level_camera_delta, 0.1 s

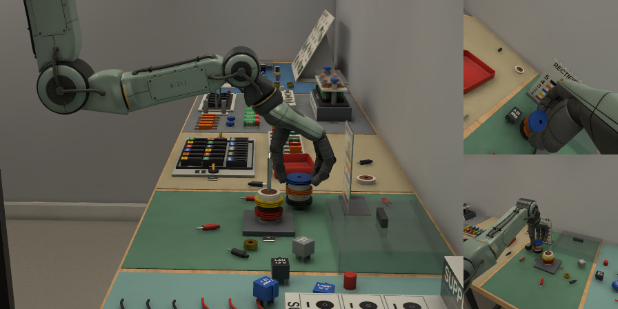R 139 441 1325, 0 100 0, 100 0 8, 48, tips 19 24 149, 27 90 150, 5 91 150, -16 84 145. Camera 515, 0 29 96, 100 0 0

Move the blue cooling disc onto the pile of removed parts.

R500500500500500500502t500499500i500502500m500501500r500502500
